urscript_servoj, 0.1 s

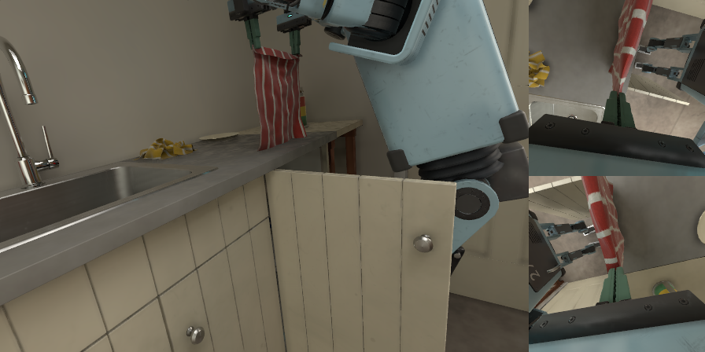R joints 131 32 -77 109 118 -102 -3, 376 -100 1215, -1 7 -100, 100 -6 -2, 1. L joints 130 37 -76 109 118 -104 -14, 387 133 1217, -1 -9 -100, -100 5 1, 2. Torso joints 466. Base. Camera -75 843 1064, 55 -80 -26, -84 -53 -12
servoj([2.2918, 0.5524, -1.3512, 1.8948, 2.0617, -1.7767, -0.0606]) # right
rq_move(252) # right
servoj([2.2734, 0.6376, -1.3350, 1.8948, 2.0513, -1.8079, -0.2494]) # left
rq_move(249) # left
set_torso([0.466])
set_base([0.000, 0.000, 0.0000])

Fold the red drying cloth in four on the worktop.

servoj([2.3064, 0.5804, -1.3347, 1.9164, 2.0924, -1.8026, -0.0532]) # right
rq_move(255) # right
servoj([2.2912, 0.6115, -1.3215, 1.9017, 2.0782, -1.8078, -0.2073]) # left
rq_move(255) # left
